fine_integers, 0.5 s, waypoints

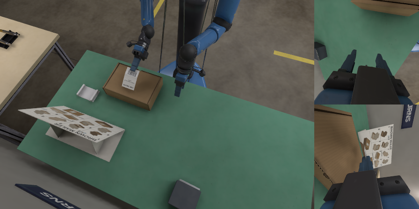R 432 -149 972, 94 -1 -34, 34 0 94, 0. L 456 131 960, 34 0 -94, -94 0 -34, 61. Base. Camera 943 264 1850, -37 -21 -90, -39 92 -5
43160,-14932,97208,14635,14601,10169,27,45601,13060,96003,-20323,20327,-3594,6054,0,0,0

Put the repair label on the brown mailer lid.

42787,-15292,95014,14640,14597,10171,22,45603,13006,96012,-20320,20329,-3592,6054,6,21,1
